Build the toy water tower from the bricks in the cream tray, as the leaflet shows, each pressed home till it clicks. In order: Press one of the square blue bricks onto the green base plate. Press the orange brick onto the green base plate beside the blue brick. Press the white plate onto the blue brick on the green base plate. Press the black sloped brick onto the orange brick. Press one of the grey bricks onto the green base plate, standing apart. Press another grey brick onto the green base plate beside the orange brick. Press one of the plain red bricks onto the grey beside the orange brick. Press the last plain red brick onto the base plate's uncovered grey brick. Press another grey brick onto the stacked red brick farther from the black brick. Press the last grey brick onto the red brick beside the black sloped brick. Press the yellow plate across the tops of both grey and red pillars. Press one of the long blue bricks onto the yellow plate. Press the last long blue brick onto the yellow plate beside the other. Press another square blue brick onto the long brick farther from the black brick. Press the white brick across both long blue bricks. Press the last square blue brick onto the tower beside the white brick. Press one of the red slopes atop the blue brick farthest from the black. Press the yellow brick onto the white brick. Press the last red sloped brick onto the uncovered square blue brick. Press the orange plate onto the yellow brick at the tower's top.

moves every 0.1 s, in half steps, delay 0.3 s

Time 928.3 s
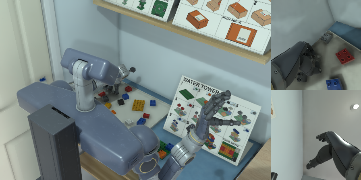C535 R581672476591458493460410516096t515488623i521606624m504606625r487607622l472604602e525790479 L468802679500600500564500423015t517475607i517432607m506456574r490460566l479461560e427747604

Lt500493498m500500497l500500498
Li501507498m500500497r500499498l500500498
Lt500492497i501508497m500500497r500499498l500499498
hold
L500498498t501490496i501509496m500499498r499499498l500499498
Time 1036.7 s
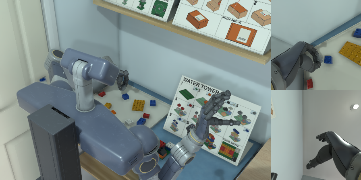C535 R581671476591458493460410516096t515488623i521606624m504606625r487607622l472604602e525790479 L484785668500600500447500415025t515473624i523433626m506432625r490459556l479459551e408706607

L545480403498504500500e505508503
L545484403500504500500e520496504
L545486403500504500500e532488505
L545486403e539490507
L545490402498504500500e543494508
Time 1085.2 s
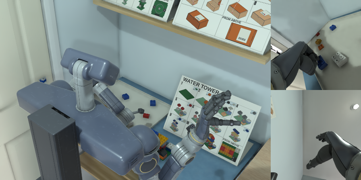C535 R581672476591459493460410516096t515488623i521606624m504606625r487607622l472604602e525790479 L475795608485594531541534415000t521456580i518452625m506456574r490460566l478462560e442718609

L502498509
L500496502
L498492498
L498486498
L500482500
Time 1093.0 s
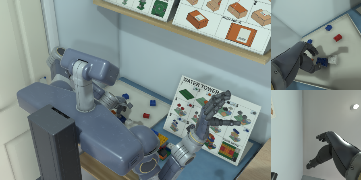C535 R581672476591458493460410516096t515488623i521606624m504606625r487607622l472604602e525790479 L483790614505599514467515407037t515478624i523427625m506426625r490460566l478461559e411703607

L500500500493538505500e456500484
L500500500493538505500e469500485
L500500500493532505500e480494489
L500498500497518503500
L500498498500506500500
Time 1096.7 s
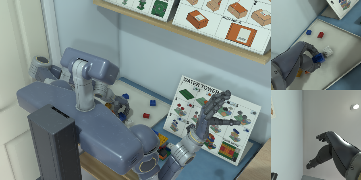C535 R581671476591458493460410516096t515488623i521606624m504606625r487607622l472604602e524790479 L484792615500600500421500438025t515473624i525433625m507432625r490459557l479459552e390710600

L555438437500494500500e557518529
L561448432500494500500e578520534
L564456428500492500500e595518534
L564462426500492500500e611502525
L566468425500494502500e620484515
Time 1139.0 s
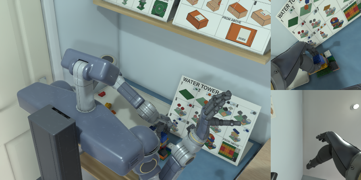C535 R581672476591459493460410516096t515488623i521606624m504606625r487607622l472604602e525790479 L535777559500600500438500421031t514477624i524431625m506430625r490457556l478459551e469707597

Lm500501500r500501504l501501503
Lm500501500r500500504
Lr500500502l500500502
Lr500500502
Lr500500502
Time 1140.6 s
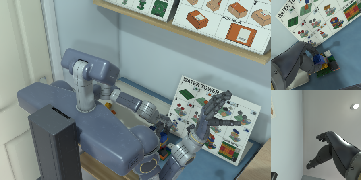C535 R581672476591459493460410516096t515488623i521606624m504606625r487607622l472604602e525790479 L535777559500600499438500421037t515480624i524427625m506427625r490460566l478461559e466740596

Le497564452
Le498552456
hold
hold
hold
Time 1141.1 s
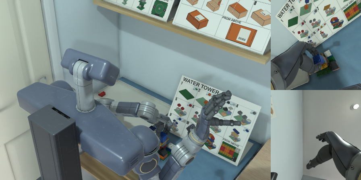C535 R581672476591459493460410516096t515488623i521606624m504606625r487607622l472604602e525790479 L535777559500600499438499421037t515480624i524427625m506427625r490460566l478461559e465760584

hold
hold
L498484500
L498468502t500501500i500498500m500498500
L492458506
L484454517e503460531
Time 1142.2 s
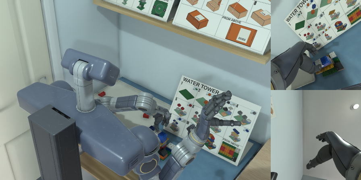C535 R581672476591459493460410516096t515488623i521606624m504606625r487607622l472604602e525790479 L531767564500600500438500421040t515481624i524425625m506425625r490460566l478461559e464756588

L434498583e387468544
L434500583e393492521
L436502584e399510502
L438504584e406514491
L438508584e411512486
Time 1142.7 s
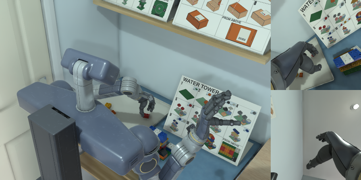C535 R581672476591458493460410516096t515488623i521606624m504606625r487607622l472604602e525790479 L514764588501600500438500421040t515481624i524425625m506425625r490460566l478461559e438749603

L436510584
L436510584
L438512584
L438514582
L438514582
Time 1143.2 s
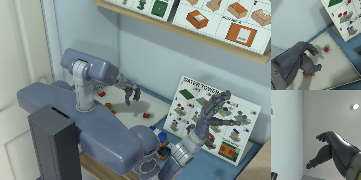C535 R581672476591458493460410516096t515488623i521606624m504606625r487607622l472604602e525790479 L496766612500600499438500422040t515481624i524425625m506425625r490460566l478461559e412753600

L434516583502498500500
L427518586
L425520587
L422522589
L425526587
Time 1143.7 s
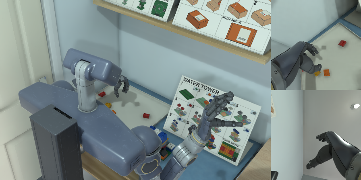C535 R583672475591459493461410516096t515488623i521606624m504606625r487607622l472604602e525790479 L481770634500600499438499422040t515481624i524425625m506425625r490460566l478461559e398757593

L425530586e486492497
L424532583e491488502
L425536577e497492503
L430538566e503496505
L442536546e503500503
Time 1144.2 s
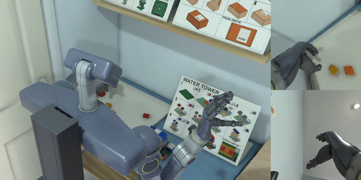C535 R583672476591459493460410516096t515488623i521606624m504606625r487607622l472604602e525790479 L466778657500600499437499422040t515481624i524425625m506425625r490460566l478461559e394757590

L456532529
L468522515
L478512507
L485506505
hold
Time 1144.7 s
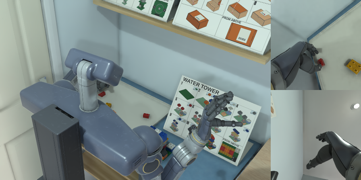C535 R582672475591459493460410516096t515488623i521606624m504606625r487607622l472604602e526790480 L454789672500600499438499422040t515481624i524425625m506425625r490460566l478461559e394757590

hold
hold
L491498502506500508500
L494498501511500513500
hold
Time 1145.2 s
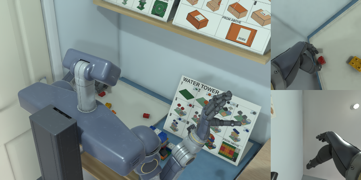C535 R582672476591459493460410516096t515488623i521606624m504606625r487607622l472604602e525790480 L452790672500600500438500421040t515481624i524425625m506425625r490460566l478461559e394758589

hold
hold
hold
Le508504502
Le521518497
Le534532493
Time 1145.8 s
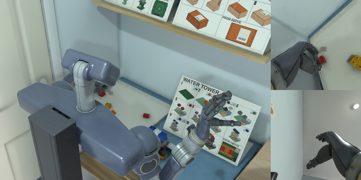C535 R581672476591459493460410516096t515488623i521606624m504606625r487607622l472604602e525790480 L452790672494600505438500421040t515481624i524425625m506425625r490460566l478461559e394758589

L498500500e539534492
L500498498502500502500e540530495
Le540528495
Le540526495
Le531516497
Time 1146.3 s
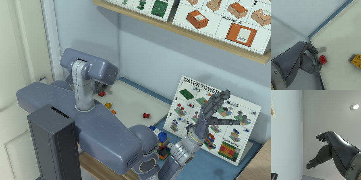C535 R581671477591458493460410516096t515488623i521606624m504606625r487607622l472604602e525790479 L451791673495600505438500421040t515481624i524425625m506425625r490460566l478461559e400764588

hold
L498498498500500500500
hold
hold
hold
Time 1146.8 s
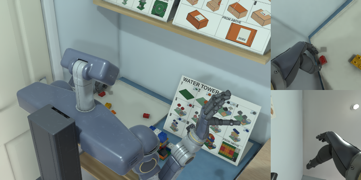C535 R581672476591458493460410516096t515488623i521606624m504606625r487607622l472604602e525790479 L452791673494600505438500421040t515481624i524425625m506425625r490460566l478461559e408769587

L501504496
L501512496500502500500
L501522496
L500530498
L500528498
L500520498t500496500i500504500m500504500
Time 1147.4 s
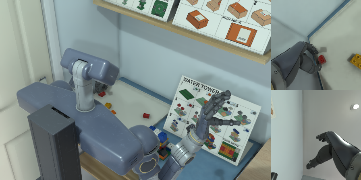C535 R581672476591458493460410516096t515488623i521606624m504606625r487607622l472604602e525790479 L452793673494600505437500422040t515481624i524425625m506425625r490460566l478461559e408770586

L500512498t500495500i500505500
L498506498i500505500m500504500
Lt500497500i500505500m500504500
Lt500497500i500505500m500504500
L500498498t500502500i500503500m500504500
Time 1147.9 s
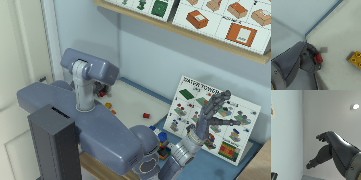C535 R581672476591458493460410516096t515488623i521606624m504606625r487607622l472604602e525790479 L452799673494600505437500422033t515477624i524429625m506429625r490460566l478461559e409772584

Lt501500500m501500500
Lt502485497i499507498m500505498r500500499l501500499
Lt503470491i498513496m499511496r500500497l501500497
Lt504463485i498518494m499517493
Lr500500497l501500497
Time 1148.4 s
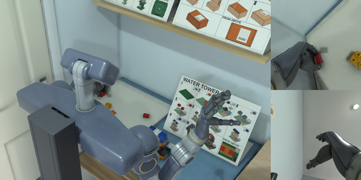C535 R581672476591458493460410516096t515488623i521606624m504606625r487607622l472604602e525790479 L452799673494600505437500422029t515477624i524433626m507432625r490460566l478461559e409772584

Lt504464485i497520493m499518492r500500497l501500498
Ll500500498
L501498496r500500497l500500498
hold
Lr500499497l500499498
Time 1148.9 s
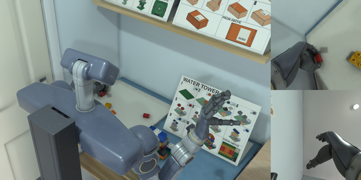C535 R581672476591458493460410516096t515488623i521606624m504606625r487607622l472604602e525790479 L452799673494600505437500422025t515473624i524433625m506433625r491460561l479461555e409772584

hold
hold
L501484494r499499499l500499499
L507468489
L516450475
L528440457t503465485r500499499l500499499
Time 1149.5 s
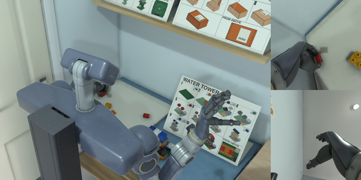C535 R581672476591458493460410516096t515488623i521606624m504606625r487607622l472604602e525790479 L452799672494600505437500422025t515473624i523433625m505433625r491459557l479460552e409772584

L540440439
L549444427
L553450420500502500500
L556456416
L556464414e516502504
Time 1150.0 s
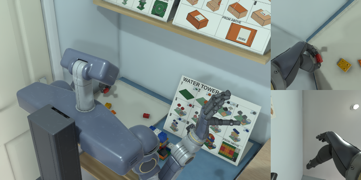C535 R581671476591458493460410516096t515488623i521606624m504606625r487607622l472604602e525790479 L459785662494600505437500422025t514473624i523433625m505433625r490458556l478458551e410773584

L558466415e517498506
L558468415
L559472413498502502500
L559476411
L559476413
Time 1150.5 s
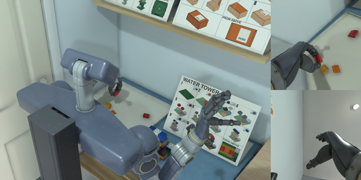C535 R581671476591458493460410516096t515488623i521606624m504606625r487607622l472604602e525790479 L475774639494600506437501422025t514473624i523433625m505433625r490458556l478458551e414775583

L559478413
L559480413e547486517
L557482412500502500500e551484518
L559484411e560484514
L559486411e564474517
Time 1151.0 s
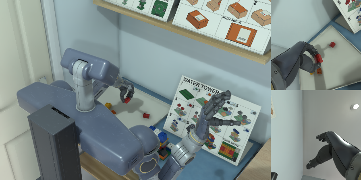C535 R581672476591459493460410516096t515488623i521606624m504606625r487607622l472604602e525790479 L492767615494600505436500423025t514473624i523433625m505433625r490458556l478458551e425774585

L561488411498502500500e548444540
L559494411t502465485m500518493r500499500e543420553
L554500414e554420543
L551504421e561438520
L547508431e559456503
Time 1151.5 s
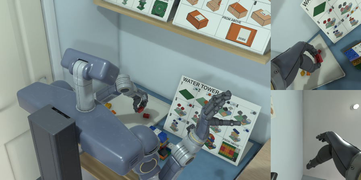C535 R581672476591459493460410516096t515488623i521606624m504606625r487607622l472604602e525790479 L509764590494600506435500424025t514473624i523433625m505433625r490458556l478458551e440765592

L535512444e546468498
L524518458e529476500
L514518476e512486501
L507518489e499492506
L501514496e494492507
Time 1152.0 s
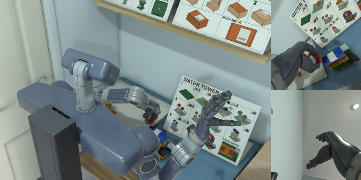C535 R581672476591459493460410516096t515488623i521606624m504606625r487607622l472604602e525790479 L521766572494600505435500424025t512473624i523433625m505432625r490457556l478458551e455749597

L498508500e494492507
Le494494507
hold
Lt505465486m500519492
hold
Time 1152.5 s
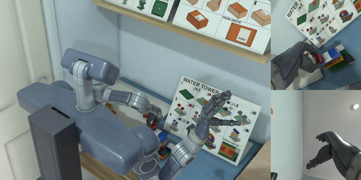C535 R581672476591459493460410516096t515488623i521606624m504606625r487607622l472604602e525790479 L523770569494600505435500424025t512473624i523433625m505432625r490457556l478458551e457746598

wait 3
L496500499
hold
hold
Lt506465485
hold
L498500500
L498502500500494500500
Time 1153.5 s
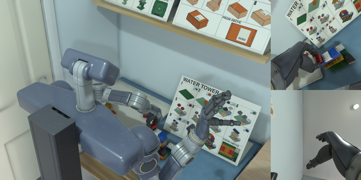C535 R581672476591459493460410516096t515488623i521606624m504606625r487607622l472604602e525790479 L523770569494600505435500424025t513473624i523434625m506432625r490457556l478458551e456745599

L500504500500490500500e508490500
L500506498e505482505
L498508500500498500500e498484508
Le496486507
L496502501e496484507
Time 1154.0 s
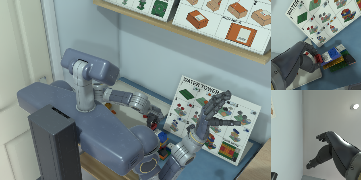C535 R581672476591459493460410516096t515488623i521606624m504606625r487607622l472604602e525790479 L523771570494600504439500421025t514473624i523433625m506433625r490457556l478458551e457745598

L496502499e497486505
L497502497e499484506
L499502496e501484506
L500502498e501484504
Le499484506
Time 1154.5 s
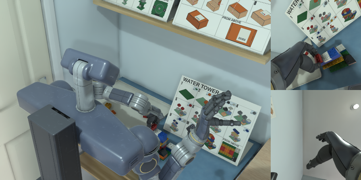C535 R581672476591459493460410516096t515488623i521606624m504606625r487607622l472604602e525790479 L523772570494600504439500421025t514473624i523433625m506433625r490457556l478458551e457740600

L500504502e497486505
L498514502e495496503
L496522499
L497522497
hold
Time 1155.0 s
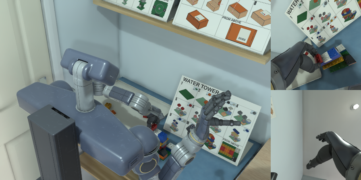C535 R581672476591458493460410516096t515488623i521606624m504606625r487607622l472604602e525790479 L523772570494600505439500421025t514474624i523434625m506433625r490457556l478458551e457735602

hold
hold
hold
L494516499e498500500
L496510499e497486505
L496504499e502480502
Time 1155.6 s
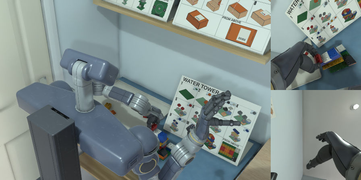C535 R581672476591458493460410516096t515488623i521606624m504606625r487607622l472604602e525790479 L523772570494600505439501421025t513474624i523434625m506434624r490457556l478458551e457735602

L495498497e499478506
L497494497e502480502
L496490499e499480504
Le500486502
hold
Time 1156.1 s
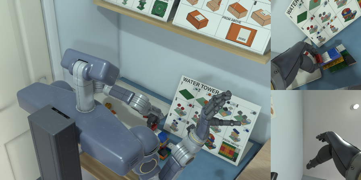C535 R581672476591459493460410516096t515488623i521606624m504606625r487607622l472604602e525790479 L523772570493600504439499421025t514474624i523434625m506433625r490457556l478458551e457731603

hold
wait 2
L498500500
L498502500500502500500
L498506500
L498508500
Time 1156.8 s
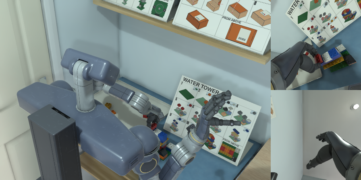C535 R581672476591459493460410516096t515488623i521606624m504606625r487607622l472604602e525790479 L523771570493600504439499421025t514474624i523434625m506433625r490457556l478458551e457728603

L498506502
L496502501
L496500499
L497502495
L501502496
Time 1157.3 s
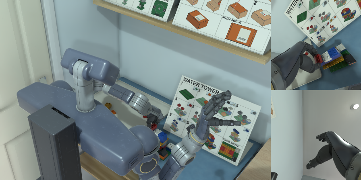C535 R581672476591459493460410516096t515488623i521606624m504606625r487607622l472604602e525790479 L523772570493600504438499421025t514474624i523434625m506433625r490457556l478458551e456729603

hold
L502500500
L502502502
L498512500
L496520499
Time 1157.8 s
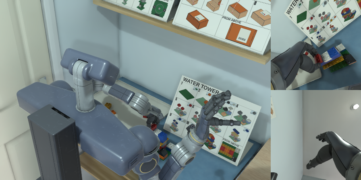C535 R581672476591458493460410516096t515488623i521606624m504606625r487607622l472604602e525790479 L523772570493600504438499421025t514474624i523434625m506433625r490457556l478458551e457729603

L497520497
hold
hold
L496518499
L496520499
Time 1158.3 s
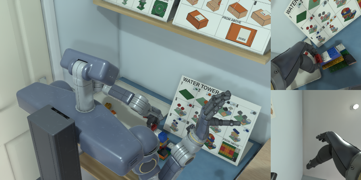C535 R581671476591458493460410516096t515488623i521606624m504606625r487607622l472604602e525790479 L523773570494600505438500421025t513474624i523434625m506433625r490457556l478458551e456730603

hold
L496518499
L496508499
L497500497t504472490i499514495m500513495
L497498497t501490498i500505499m500505499
Lt500501500i500499500m500499500
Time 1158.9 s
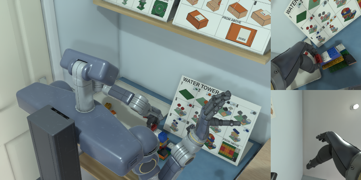C535 R581672476591458493460410516096t515488623i521606624m504606625r487607622l472604602e525790479 L523773570494600505438500421025t513474624i523434625m506434624r490457556l478458551e456730603

Lt500502500i499498500m500498500
Lt500503500i499497500m500497500
Lt500503500i500496500m500497500
Lt500504500i501496500m500496500r500501502l501502502
Lt501502500m500498500r500502506l501503504
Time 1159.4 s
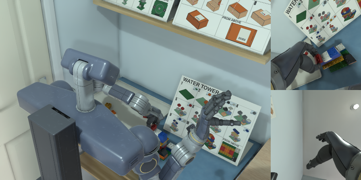C535 R581672476591459493460410516096t515488623i521606624m504606625r487607622l472604602e525790479 L523773570493600504438499421030t514477624i523432625m506431625r490457556l478458551e456730603

Lr500501504l500501504
Lt501499500r500501502l500501503
Lr500500502
Ll500500502
Lr500500502l500500502
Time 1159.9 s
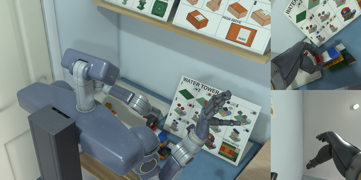C535 R581672476591459493460410516096t515488623i521606624m504606625r487607622l472604602e525790479 L523773570493600504438499421037t514480624i524427625m506428625r490459561l478460555e456730603

Lt501497500i500504500m500504500r500501504l501500503
L498498500t501496500i500505500
Li500505500m500504500
L498498502t500497500i500505500m500504500l500500501
Lt500502500i500502500m500502500
Lt501487497i499506498m500505498r500500499l500500499
L498502498t502473491i498512496m500511495r500500497l500500497
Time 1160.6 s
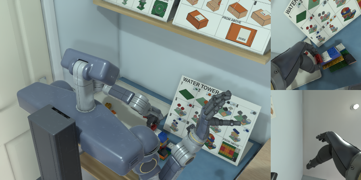C535 R581672476591459493460410516096t515488623i521606624m504606625r487607622l472604602e525790479 L523773570493600504438499421030t515477624i524432625m506431625r490460566l479461559e456730603

L498512498t504463485i498517494m500516493e498500502
L498524498t504465486r500500497l501500497
L498524500495500503500t505465486i498517494m499516493r500500497
L500522500490500508500t504465486r500500497l501499498
Lm499516494r500500497l500499498
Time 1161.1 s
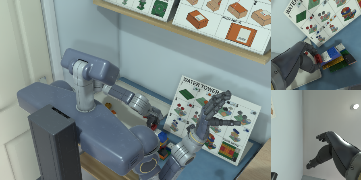C535 R581672476591459493460410516096t515488623i521606624m504606625r487607622l472604602e525790479 L523773570494600505438500421025t515475623i523434625m506434624r490460564l479461557e456730603

hold
L495520497507502495500r500499497l500500498
L495520495515502489500
L497522497512502492500l500499498
L497518497r499499499
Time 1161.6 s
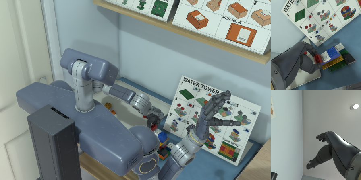C535 R581672476591458493460410516096t515488623i521606624m504606625r487607622l472604602e524790479 L523774570492600501439496421025t514475623i523435624m506435623r491460560l479460554e456730603

L498506500495500505500
L500494500490500508500t503473491i499513496m499512495
L498494500494500507500t501491498i500505499m500505499r501500500
Lt500501500i500499500m500499500e502492500
L497496497t500501500i499498500m500498500
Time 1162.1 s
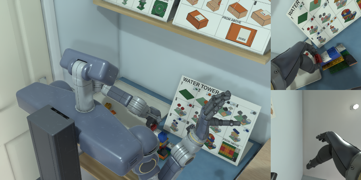C535 R581672476591459493460410516096t515488623i521606624m504606625r487607622l472604602e525790479 L523774570496600507438503422025t514474623i523434624m506434624r490459557l479459552e456730603

Lt499502500i499497500m500497500
Li500497500m500497500
hold
Lt500501500r500501501l500501501
Lr499501502
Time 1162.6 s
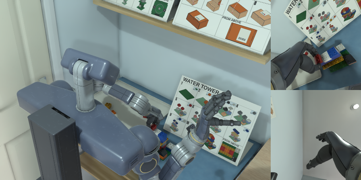C535 R581672476591459493460410516096t515488623i521606624m504606625r487607622l472604602e525790479 L523773570493600505438499422031t514478624i523432625m506431624r491459557l479459551e456729603

Ll500500502
Li500499500m500499500r500500502l500500502
Lt501500500i500498500r500500502
Lm500498501l500500502
L498498500i500499501r500500502l500500502
L498486500r500500502
L498472500r500500502l500500502e502484502
